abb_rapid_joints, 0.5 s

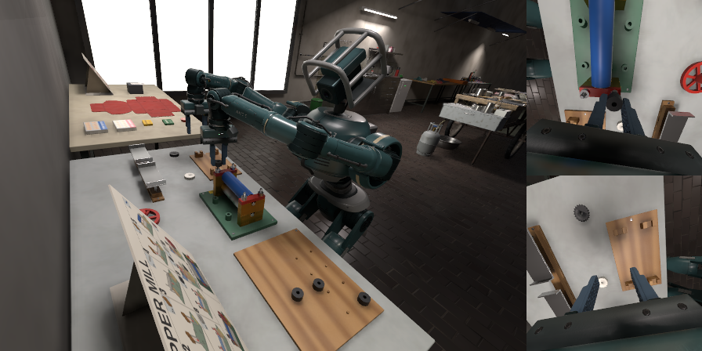R joints 132 66 -115 97 -73 102 -60, 426 -380 160, 0 -1 -100, -100 1 0, 55. L joints 108 -8 -89 62 106 -97 151, 455 -107 144, 0 0 -100, 98 -18 0, 26. Torso joints 268. Base. Camera 790 593 522, -53 -70 -48, -82 56 11
T_ROB_R: MoveAbsJ [131.7,66.1,-115.4,97.2,-72.7,101.5,-60.3], vmax, fine, tool0;
T_ROB_R: g_MoveTo 55.3;
T_ROB_L: MoveAbsJ [107.7,-7.7,-88.7,61.9,106.3,-97.3,150.6], vmax, fine, tool0;
T_ROB_L: g_MoveTo 25.6;
Set_torso [268.1];
Set_base [0.0,0.0,0.0];

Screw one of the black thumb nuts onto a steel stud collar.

T_ROB_R: MoveAbsJ [131.7,66.0,-115.4,97.1,-72.7,101.5,-60.3], vmax, fine, tool0;
T_ROB_L: MoveAbsJ [106.5,-7.1,-89.2,63.4,105.3,-95.8,151.0], vmax, fine, tool0;
T_ROB_L: g_MoveTo 0.1;
Set_base [0.1,0.0,0.0];
